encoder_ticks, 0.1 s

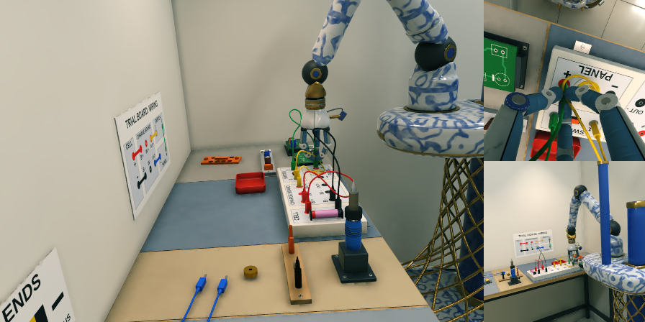R joints -24 35 -14 122 19 25 -80, 437 81 875, 1 0 -100, 25 97 0, 5, tips 0 -11 146, 9 4 146, -9 6 146. Torso joints 587. Base. Camera 617 1180 1234, 4 -95 -31, -100 -2 -8
1772,2445,1889,3433,2260,2332,1138,5,0,-11,146,9,4,146,-9,6,146,587,0,0,2048

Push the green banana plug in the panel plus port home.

1782,2462,1900,3429,2265,2320,1130,0,0,-6,144,1,0,142,-2,1,142,587,0,0,2048
